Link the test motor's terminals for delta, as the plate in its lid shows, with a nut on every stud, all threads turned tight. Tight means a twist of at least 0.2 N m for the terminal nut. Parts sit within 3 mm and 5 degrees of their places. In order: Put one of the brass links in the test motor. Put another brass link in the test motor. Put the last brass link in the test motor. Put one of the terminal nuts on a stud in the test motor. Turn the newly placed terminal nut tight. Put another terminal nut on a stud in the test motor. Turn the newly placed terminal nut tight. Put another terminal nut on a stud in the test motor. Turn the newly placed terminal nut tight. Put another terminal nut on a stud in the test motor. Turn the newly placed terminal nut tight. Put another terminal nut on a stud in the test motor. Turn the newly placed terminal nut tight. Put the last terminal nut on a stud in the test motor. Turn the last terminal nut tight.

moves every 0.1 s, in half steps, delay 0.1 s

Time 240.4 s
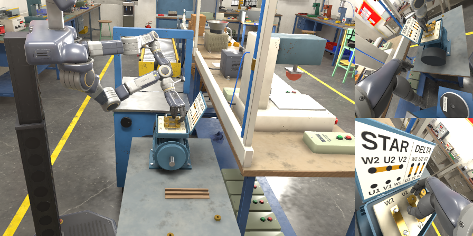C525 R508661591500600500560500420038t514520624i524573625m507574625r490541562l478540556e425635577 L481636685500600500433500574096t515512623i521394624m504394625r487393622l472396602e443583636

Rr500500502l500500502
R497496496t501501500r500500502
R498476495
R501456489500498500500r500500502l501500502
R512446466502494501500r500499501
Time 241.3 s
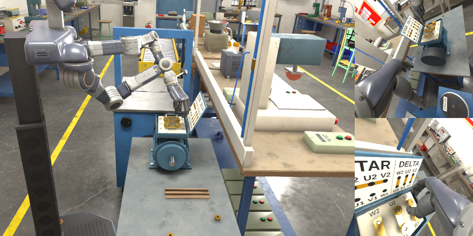C525 R513649579500600501566501424038t515520625i524573625m507574625r490540566l479539560e429634576 L481636685500600500433500574096t515512623i521394624m504394625r487393622l472396602e443583636

R535528405498490499500
R534540407498488499500
R533548408500488500500
R532552410500490500500
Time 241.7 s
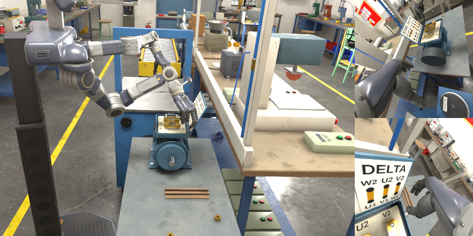C525 R521654558499600500572501430038t515520625i524573625m507574625r490540566l479539560e433640570 L481636685500600500433500574096t515512623i521394624m504394625r487393622l472396602e443583636

R533552413501490498500
R533554416501490498500e516518468
R532556417500492500500
R532558417500492500500
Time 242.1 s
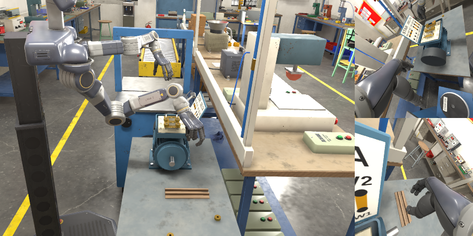C525 R528666539499600501577501436038t515520625i524573625m507574625r490540566l479539560e436646562 L481636685500600500433500574096t515512623i521394624m504394625r487393622l472396602e443583636

R534558418499490497500
R533558420499490497500
R533560420500492500500
R535560421500492500500
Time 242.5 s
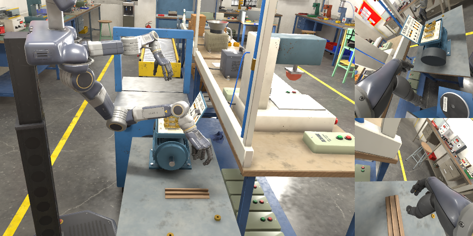C525 R536679521499600500581501442038t515520625i524573625m507574625r490540566l479539560e441649553 L481636685500600500433500574096t515512623i521394624m504394625r487393622l472396602e443583636

R537562422501492498500
R536562424501492498500
R535562425499492497500e544488463
R534560430499492497500
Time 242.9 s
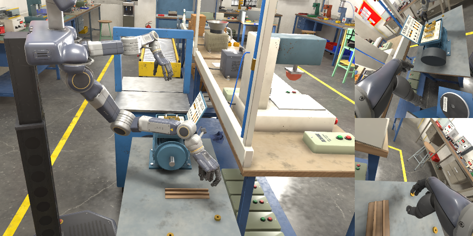C525 R543693504499600501585502447038t515520625i524573625m507574625r490540566l479539560e449649545 L481636685500600500433500574096t515512623i521394624m504394625r487393622l472396602e443583636

R533556436499492497500
R527548447498494499500
R522538460500496500500
R517528470
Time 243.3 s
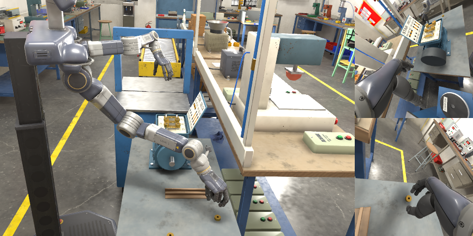C525 R550705490499600501587501451038t515520625i524573625m507574625r490540566l479539560e458646535 L481636685500600500433500574096t515512623i521394624m504394625r487393622l472396602e443583636

R512518479499498497500
R504508489
R499500497
hold
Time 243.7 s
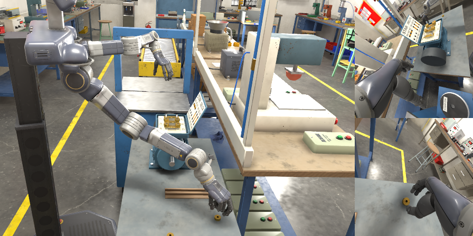C525 R553710484500600501588501453038t515520625i524573625m507574625r490540566l479539560e461644529 L481636685500600500433499574096t515512623i521394624m504394625r487393622l472396602e443583636

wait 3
R497498501
hold
R496498503
hold
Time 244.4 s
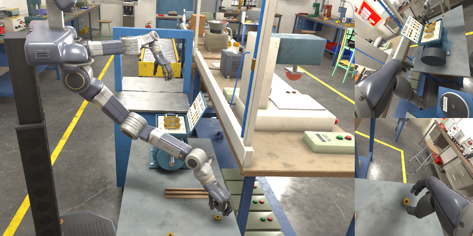C525 R554710485500600500588500453038t515520625i524573625m507574625r490540566l479539560e461644530 L481636685500600500433499574096t515512623i521394624m504394625r487393622l472396602e443583636

hold
hold
R498512499
R499526497
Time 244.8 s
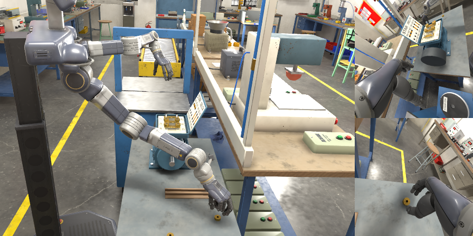C525 R553711485500600500588500453038t515520625i524573625m507574625r490540566l479539560e461644530 L481636685500600500433500574096t515512623i521394624m504394625r487393622l472396602e443583636

R497532496
R497530498t500502500i500498501m500497500
R497524501t500506499i500499500m500498499
R498518499t500504500i500498500m500497500
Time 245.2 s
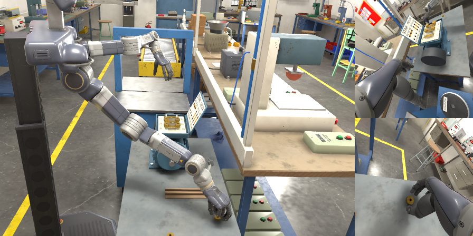C525 R553718485500600501588501453036t515521625i524572625m507572625r490540566l479539560e462644527 L481636685500600500433499574096t515512623i521394624m504394625r487393622l472396602e443583636

R497510501t500505500i500495500m500495500
R497504501t500504500
R497502501t500505500i500495500m500495500
Rt500505500i500495500m500495500
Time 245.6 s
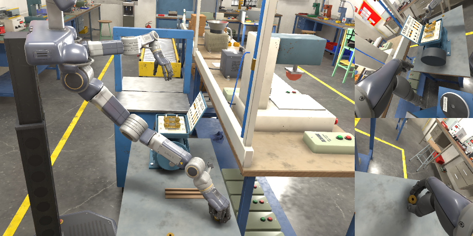C525 R554721485500600500588501453025t515527624i524568625m507567625r490540566l479539560e462644525 L481636685500600500433499574096t515512623i521394624m504394625r487393622l472396602e443583636

Rt500504500i500495500m500495500
Rt500499500i500495500m499500500
Rt500505498i500499499m500498499
Rt501510497i499498499m500496498r500500498l500500498
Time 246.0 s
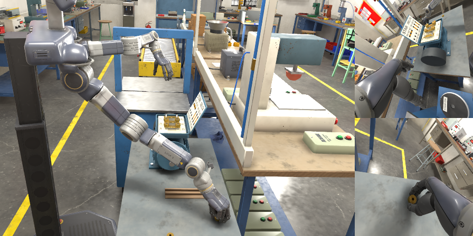C525 R554721485500600500588500453022t515527625i524564626m506565626r490540566l479539560e462644525 L481636685500600500433499574096t515512623i521394624m504394625r487393622l472396602e443583636

Rt501514496i499497498m500495498r500500497
Rt501509498i499496499l501500497
R497496498t501509498r500500497
R497490498i499495499r500500497l501501498
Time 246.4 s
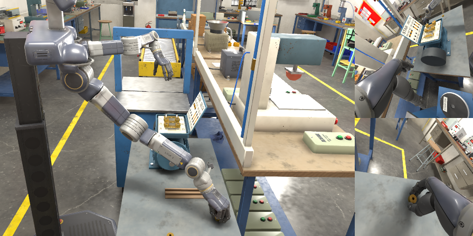C525 R554721485500600500588500453020t515530624i524565625m506565625r490540563l479539557e462644525 L481636685500600500433499574096t515512623i521394624m504394625r487393622l472396602e443583636

R496482500l500500498
R496474503r500500497l500500498
R497466501t501510497l500500498
R497460501m500495498r500501497l500501498
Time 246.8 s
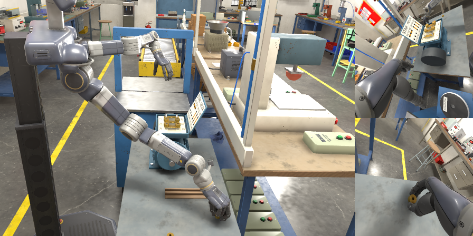C525 R554717485500600500588500453020t515530624i524564625m506565625r490540560l479540554e462644527 L481636685500600500433499574096t515512623i521394624m504394625r487393622l472396602e443583636

R497460501t501511497l500501498
R497474501
Rr500501498l500501498
Rm500494498
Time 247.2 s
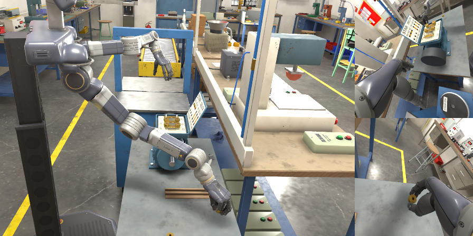C525 R554710485500600500588500453019t515530624i524565625m506565625r490541557l479541552e461644529 L481636685500600500433500574096t515512623i521394624m504394625r487393622l472396602e443583636

Ri499494498r499501499
R496494503500498500500r499502499
R486480522500492500500t501512497
R475464545500486500500e473514540
R464452565500480500500
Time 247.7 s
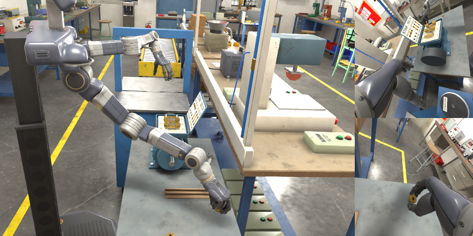C525 R553709486500600500589501455019t515530624i524564625m507564625r490543556l478542551e460645531 L481636685500600500433499574096t515512623i521394624m504394625r487393622l472396602e443583636

R457444577500474500500
R453442579500470500500
R453442579502470501500
R453442579501468503500
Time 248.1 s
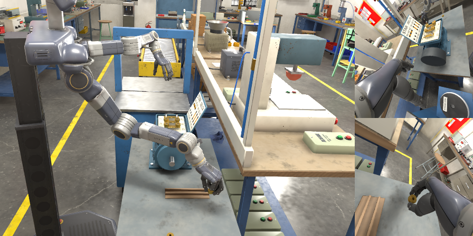C525 R544698502500600500596500472019t515530624i524564625m507564625r490543556l478542551e448651540 L481636685500600500433500574096t515512623i521394624m504394625r487393622l472396602e443583636

R453442579501466503500
R453442579502466501500e469510515
R454440578502464501500e473506515
R453440577502462501500e481504510
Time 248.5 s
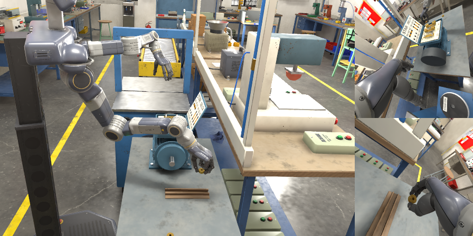C525 R535685520500600500600500497019t515530624i524564625m507564625r490543556l478542551e439655543 L481636685500600500433499574096t515512623i521394624m504394625r487393622l472396602e443583636

R453440577500460500500e488500509
R454440578499458502500
R456440579501458503500
R456440579502456501500
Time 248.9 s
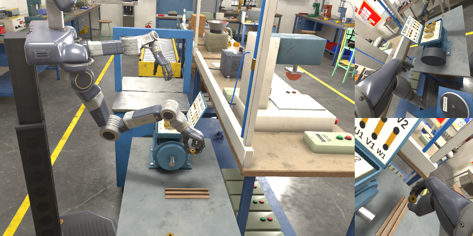C525 R525672537500600499596500526019t515530624i524564625m507564625r490543556l478542551e435655545 L481636685500600500433500574096t515512623i521394624m504394625r487393622l472396602e443583636

R456442579502454501500
R457444581501454503500
R459446582501452503500
R457452586500450500500e516478529
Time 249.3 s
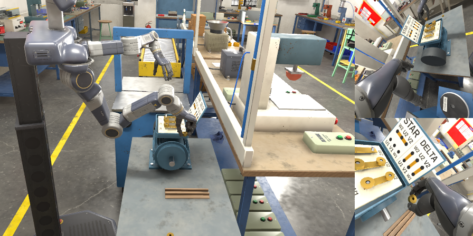C525 R516660555499600500582501557019t515530624i524564625m507564625r490543556l478542551e436653549 L481636685500600500433500574096t515512623i521394624m504394625r487393622l472396602e443583636

R457460590500450500500e510478531
R456470592502448501500e509480528
R455480594502446501500e506482526
R455490594502446501500
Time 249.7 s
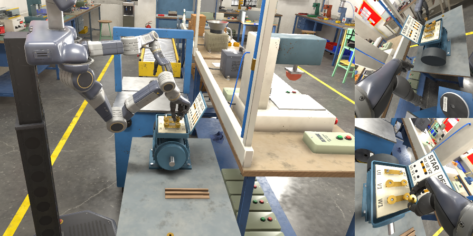C525 R507651575500600499555501584019t515530624i524564625m507564625r490543556l478542551e438649555 L481636685500600500433500574096t515512623i521394624m504394625r487393622l472396602e443583636

R456498592500446500500
R460506581500450500500
R466510566502458501500
R474512547502466501500
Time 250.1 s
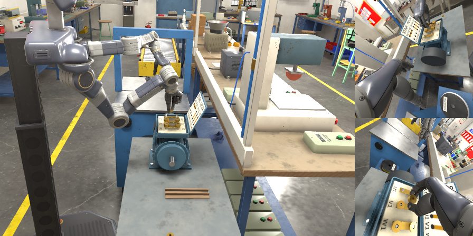C525 R498651595500600498517501599019t515530624i524564625m507564625r490543556l478542551e439646559 L481636685500600500433500574096t515512623i521394624m504394625r487393622l472396602e443583636

R482516533502474501500
R489520516502486501500
R494518506500494500500
R498512499501498498500
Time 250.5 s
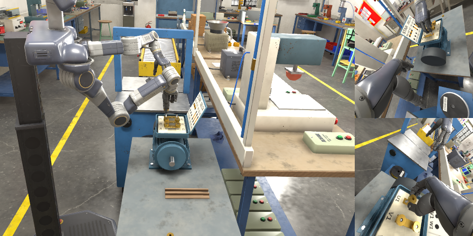C525 R494654603499600499497501600019t515530624i524564625m507564625r490543556l478542551e438646560 L481636685500600500433500574096t515512623i521394624m504394625r487393622l472396602e443583636

Rt500512497i500495499m499493497
hold
hold
hold
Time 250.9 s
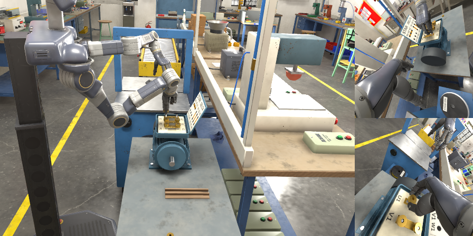C525 R494656603500600499496501600019t515530624i524564625m506564625r490543556l478542551e438647559 L481636685500600500433500574096t515512623i521394624m504394625r487393622l472396602e443583636

hold
hold
R500498496
hold
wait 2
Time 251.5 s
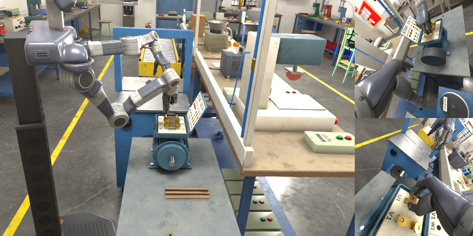C525 R494656603500600499496501600019t515530624i524564625m506564625r490543556l478542551e438647559 L481636685500600500433500574096t515512623i521394624m504394625r487393622l472396602e443583636

R497502496
R496508495
R497510496
R497510498
R499510497
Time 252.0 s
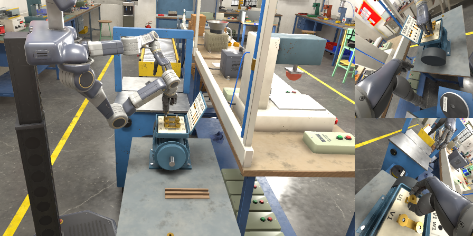C525 R494657603500600499496501600019t515530624i524564625m506564625r490543556l478542551e437647559 L481636685500600500433500574096t515512623i521394624m504394625r487393622l472396602e443583636

R499510497
R499506497
hold
hold
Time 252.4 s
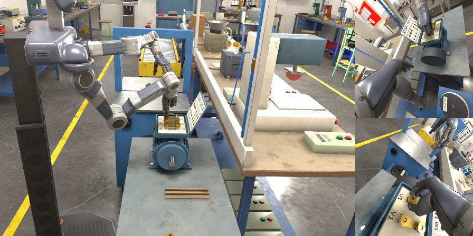C525 R494660603500600499496501600019t515530624i524564625m506564625r490543556l478542551e437648558 L481636685500600500433500574096t515512623i521394624m504394625r487393622l472396602e443583636

R497502498
R497506498500508500500e491500504
R498504499500550500500e462516499
R497500498500594500500
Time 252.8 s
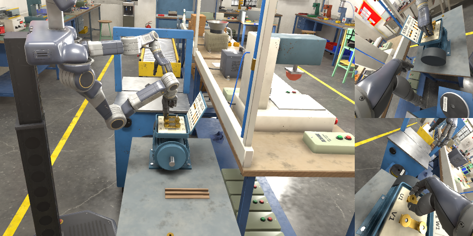C525 R494661603500600499504501600019t515530624i524564625m506564625r490543556l478542551e436648558 L481636685500600500433500574096t515512623i521394624m504394625r487393622l472396602e443583636

R495500497500614500500t502512496m500494498
R497500498500618500500
R497500498500618500500e447504505
R497500498498620499500
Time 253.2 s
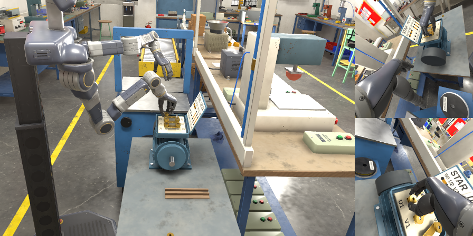C525 R493661603499600500577501564018t515531624i524564625m506565625r490543556l478542551e422654555 L481636685500600500433500574096t515512623i521394624m504394625r487393622l472396602e443583636

R498500499498620499500
R498500499498618499500t502510497i498494498m500492497
R498500499500618500500
R498500499500620500500
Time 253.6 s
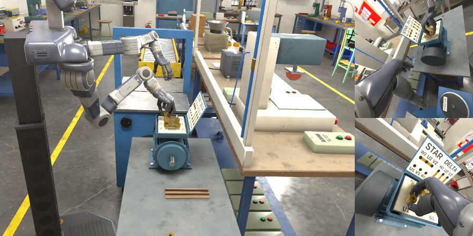C525 R493661603499600501598501480018t516531624i524564625m506565625r490543556l478542551e415650562 L481636685500600500433500574096t515512623i521394624m504394625r487393622l472396602e443583636

R498500499499620502500
R499498497499610502500t501508498i499496499m500495498e532408575
R497496496500568500500t500503500i500499500m500498500e515432552
R497496498500514500500t499500500i500501500m500501500e495472522
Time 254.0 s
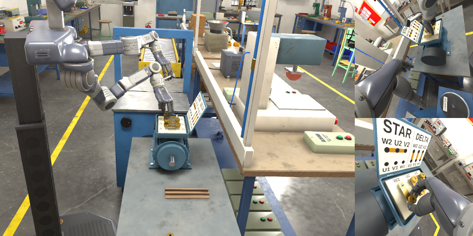C525 R494661604500600501552501414019t516530624i524564625m506565625r490543556l478542551e420635578 L481636685500600500433500574096t515512623i521394624m504394625r487393622l472396602e443583636

R496498495500454500500t500498500i500502500m500502500
R497498496502408501500t500497500i500503500m500503500e452558459
R497498496502386501500m500503500
R500498496500382500500i500501500
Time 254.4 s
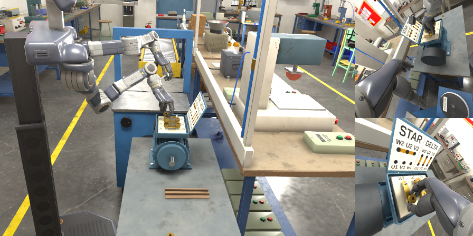C525 R493661604499600501582502443025t516528624i524568625m506568625r490543556l478542551e414638576 L481636685500600500433500574096t515512623i521394624m504394625r487393622l472396602e443583636

R500498496501380498500
R499498497501380498500t500498500i500501500r500498502l500499502
R499500497501382498500r500499504l500499503
R500500496500382500500t500498500r500498507l501497504
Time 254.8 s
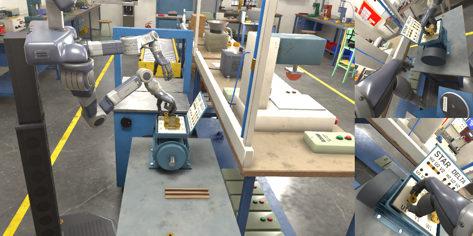C525 R493660603499600500596501529027t516526624i524569625m506569625r490542557l478541552e411650563 L481636685500600500433500574096t515512623i521394624m504394625r487393622l472396602e443583636

R500498496500382500500l501499505
R499498497502382501500t500504500i500496500m500496500r500499506l501499506
R501500498502380501500i500495500
R501498498502388501500i500495500m500495500
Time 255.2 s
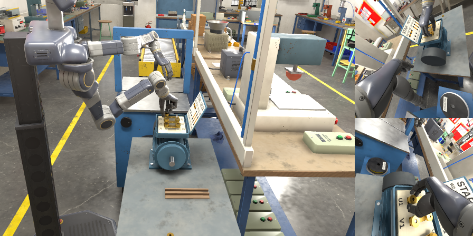C525 R493661603500600499538501592025t516527624i524567625m506567625r490541564l479539558e422651560 L481636685500600500433500574096t515512623i521394624m504394625r487393622l472396602e443583636

R500498496502430501500i499499500m500499500
Rt500507498i499498499m500498499r500500499l500500498
Rt500511497i499495498m500497498r500500497l501500497
R497498498499500502500t500511497i499494498m500496498
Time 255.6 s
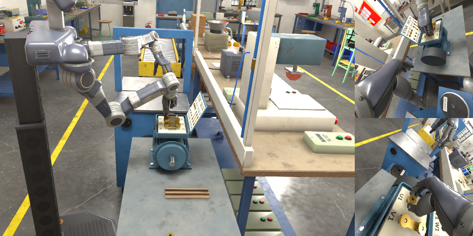C525 R494661603500600500497500600021t516529624i523565625m506564625r490541565l479539559e434647562 L481636685500600500433500574096t515512623i521394624m504394625r487393622l472396602e443583636

Rt501511497i499493498m500495498r500500497l501501497
R498498499500508500500t502513496i499492498m500494498r500500497e494496506
R497498498500550500500t503521494i499489497m500491497l500500498e462512502
R497498498500594500500t503522493i499488497r500500497l500500498
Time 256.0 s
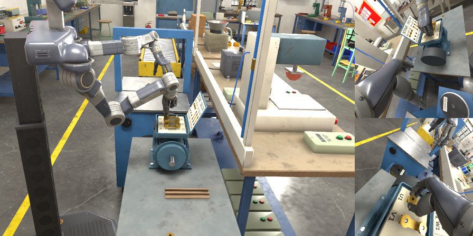C525 R494661603500600499504501600019t515530624i523564625m506563624r490541561l479540555e433646562 L481636685500600500433500574096t515512623i521394624m504394625r487393622l472396602e443583636

R497498498500614500500t503523492i498488496m499491496l500500498
R497498498500618500500t504520494i498489497m499491497r500501497l500501498e429518492
R497500498500620500500t504517495i498490497m499492497l500501498
R498500499500620500500t504515495i499491497m500493497r500501498
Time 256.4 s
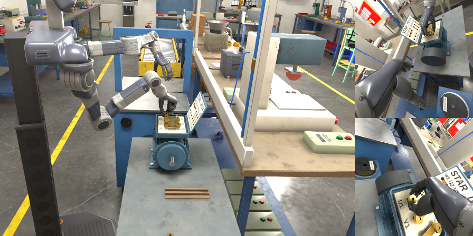C525 R493661603498600500577501564018t514531624i524564625m506564624r490541558l478540553e418652560 L481636685500600500433500574096t515512623i521394624m504394625r487393622l472396602e443583636

R498500499498620499500t504512496i499492497m500495498r500501498l500501499
R497498501498620499500t503511497i499494498l500501499
R497498501498620499500i498492498r500501499
R498498499498620499500t503514496i498491497m500494498r500501499
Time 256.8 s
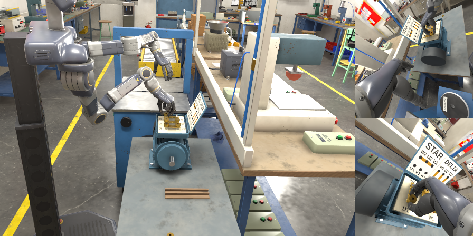C525 R493661603498600501598502480018t515530624i524564625m506564624r490542556l478542551e411648566 L481636685500600500433500574096t515512623i521394624m504394625r487393622l472396602e443583636

R498498499498620499500t503515496i498490497m500493498
R498498499498612499500t502511497i499492498m500495498e547416563
R499498497498570499500t501504499i500498499m500498499
R497498496500516500500t500499500i500501500m500501500
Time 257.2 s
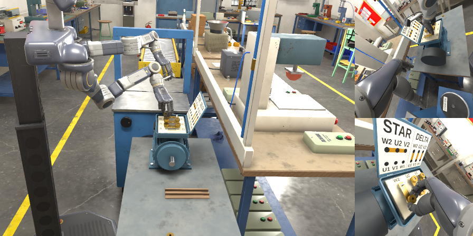C525 R493661604500600501552501415019t515530624i524565625m506564625r490543556l478542551e418633579 L481636685500600500433500574096t515512623i521394624m504394625r487393622l472396602e443583636

R497498496502456501500t500498500i500502500m500502500
R497498496500408500500t500497500i500503500m500503500
R497498496500386500500t500497500i500503500m500503500
R499498497500382500500m500502500
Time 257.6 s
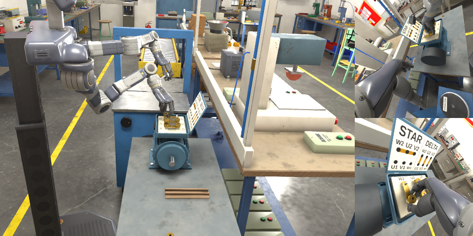C525 R493661603499600501582501443024t515528624i524567625m506567625r490543556l478542551e414638576 L481636685500600500433500574096t515512623i521394624m504394625r487393622l472396602e443583636

R499500497500382500500t500498500r500499501e488550443
R499500497500382500500t500498500r500498504l500499501
R500498496500382500500l501497503
R500498496500382500500l501498505
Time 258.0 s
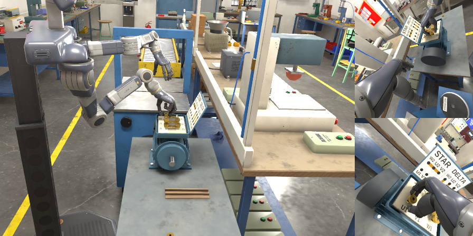C525 R493661604499600500596501529029t515525624i524569625m506568625r490541558l478541551e411650563 L481636685500600500433500574096t515512623i521394624m504394625r487393622l472396602e443583636

R500500496502382501500m500501500r500501504l500500504
R499500497502380501500t500503500i500496500m500497500r500500507l500500506e568484510
R499500497502380501500t500504500i500495500m500496500
R499498497502390501500i500495500
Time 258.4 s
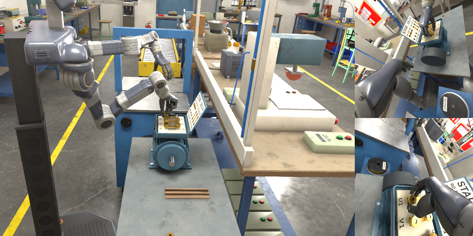C525 R493661603500600499538501593026t515526624i524567625m506567625r490541564l478539558e422650561 L481636685500600500433500574096t515512623i521394624m504394625r487393622l472396602e443583636

R500498496502430501500t500499500i500499500m500500501
Rt501506499i499497499m500498499r500500499l501500499
Rt501514496i499493498m500494498r500500497l501500497
Rt501513497i499494498m500495498
